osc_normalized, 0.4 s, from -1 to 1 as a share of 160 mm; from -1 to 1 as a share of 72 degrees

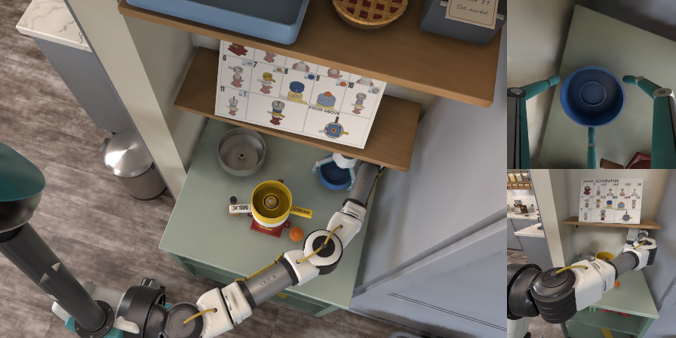R 714 -532 38, 7 3 -100, -97 25 -6, 141, tips 0 -77 199, 66 38 200, -66 38 200. Base. Camera 84 -379 1474, 37 9 -93, 23 -97 0

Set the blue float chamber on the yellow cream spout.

[0.003, 0.006, -0.025, -0.006, 0.023, -0.007, -0.61, 0.000, 0.000, 0.000, 0.000, 0.000, 0.000, 0.000, 0.000, 0.000, 0.000, 0.000, 0.000]
